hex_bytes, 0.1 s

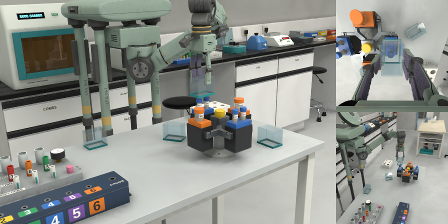R 104 264 1239, 0 100 1, -57 -1 82, 47. Base. Camera 1302, -1 29 96, 100 4 0

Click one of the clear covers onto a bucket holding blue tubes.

800800800800800800B52800800800
